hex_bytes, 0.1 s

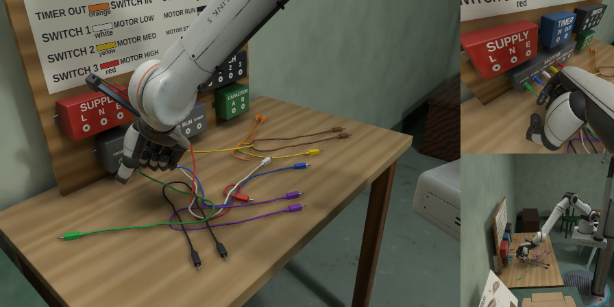R -228 422 699, -50 86 1, 21 11 97, 10, tips 24 44 154, 25 90 157, 9 61 105, -14 57 94, -31 55 84. Base. Camera 497, -2 48 88, 100 4 0

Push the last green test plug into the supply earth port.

83470E85682D7F3746ED9800800800800800800800800800800800800800800800800800800
